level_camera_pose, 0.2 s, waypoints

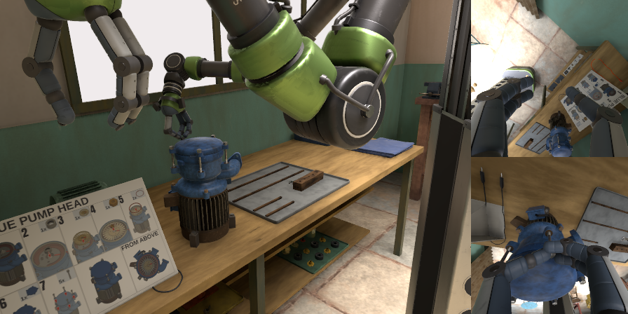R -194 281 1078, 14 99 -1, 45 -5 89, 0, tips 0 -7 128, 12 1 127, -12 13 131. L -148 55 339, 0 100 1, -97 0 25, 50, tips 0 34 145, 12 -33 147, -12 -33 146. Base. Camera 592, -1 31 95, 100 4 0
R451570519514599499545495589000t500500500i500500500m500500500 L463514335500600501403500525050t500500500i500500500m500500500 B500500500

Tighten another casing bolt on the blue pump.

R452570520514599497557495582000t500516488i500494496m500482490
